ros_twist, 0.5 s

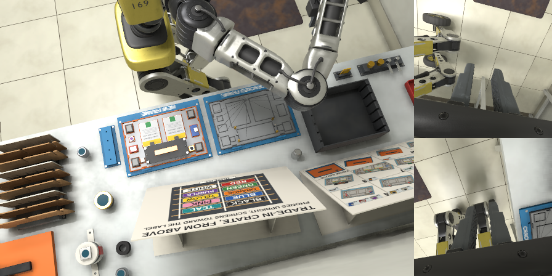R 403 -203 137, 0 0 -100, -5 -100 0, 17. L 310 256 201, 0 0 -100, 100 -1 0, 25. Base. Camera -30 -706 989, 5 29 -96, 97 -25 -2

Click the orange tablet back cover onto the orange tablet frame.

right_twist: {linear: {x: 0.000, y: 0.000, z: 0.000}, angular: {x: 0.00, y: 0.00, z: 0.00}}
right_gripper: {position: 0.017}
left_twist: {linear: {x: 0.001, y: 0.000, z: 0.001}, angular: {x: 0.00, y: 0.00, z: 0.00}}
left_gripper: {position: 0.025}
cmd_vel: {linear: {x: -0.101, y: 0.000}, angular: {z: 0.001}}
